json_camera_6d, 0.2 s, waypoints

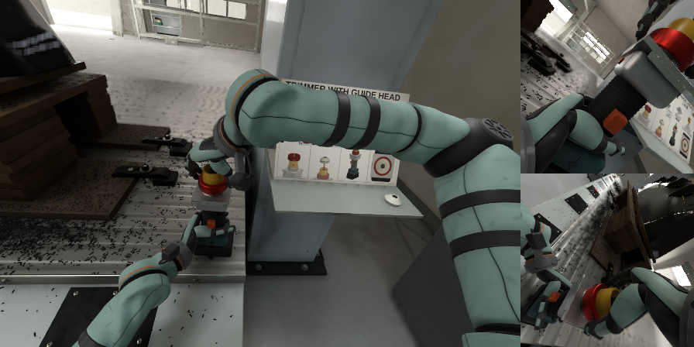R -93 10 401, 0 60 80, -94 -27 20, 62, tips 12 2 104, 18 77 105, 3 77 105. L -81 110 492, 92 -14 38, 39 58 -72, 21, tips 10 -11 107, 21 -48 99, 4 -41 99. Base. Head -24 20. Camera 485, 12 -80 -59
{"right": {"position": [-0.093, 0.010, 0.401], "rotation": [-0.339, 0.754, -0.562, -0.941, -0.275, 0.198], "gripper": 0.062, "thumb": [0.012, 0.002, 0.104], "index": [0.018, 0.077, 0.105], "middle": [0.003, 0.077, 0.105]}, "left": {"position": [-0.081, 0.110, 0.492], "rotation": [0.119, -0.804, -0.582, 0.385, 0.578, -0.720], "gripper": 0.021, "thumb": [0.010, -0.011, 0.107], "index": [0.021, -0.048, 0.099], "middle": [0.004, -0.041, 0.099]}, "base": [0.000, 0.000, 0.000], "head": [-0.419, 0.349]}

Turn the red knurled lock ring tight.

{"right": {"position": [-0.093, 0.010, 0.402], "rotation": [0.457, 0.775, -0.437, -0.846, 0.226, -0.483], "gripper": 0.062, "thumb": [0.012, 0.002, 0.104], "index": [0.018, 0.077, 0.105], "middle": [0.003, 0.077, 0.105]}, "left": {"position": [-0.081, 0.110, 0.491], "rotation": [0.133, -0.792, -0.595, 0.384, 0.595, -0.706], "gripper": 0.006, "thumb": [0.011, -0.029, 0.106], "index": [0.017, -0.035, 0.094], "middle": [0.004, -0.032, 0.092]}, "base": [0.000, 0.000, 0.000], "head": [-0.419, 0.350]}
